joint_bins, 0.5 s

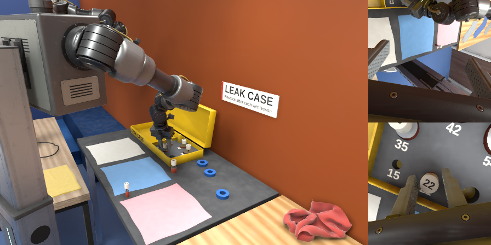R joints 61 10 -93 77 -58 -40 129, 547 -42 858, 33 9 -94, 26 -97 0, 36. L joints 117 40 -117 95 -44 48 131, 535 176 1256, -16 -63 -76, -47 -63 62, 110. Torso joints 890. Base. Camera -350 -877 1427, 74 59 -34, 63 -78 1

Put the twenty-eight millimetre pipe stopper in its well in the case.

133 131 135 141 110 126 142 98 128 128 128 128 128 128 128 255 128 128 128 128
